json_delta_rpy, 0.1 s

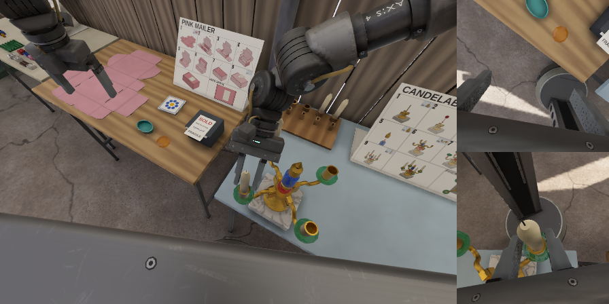R 302 -11 228, -63 14 -76, 21 98 0, 33. L 474 422 314, 0 0 -100, 0 -100 0, 110. Base. Camera 120 9 634, 54 7 -84, 12 -99 0

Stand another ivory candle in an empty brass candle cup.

{"right": {"position": {"x": 0.0, "y": 0.1, "z": 8.7}, "rotation": {"roll": 0.1, "pitch": 0.0, "yaw": 0.0}}}
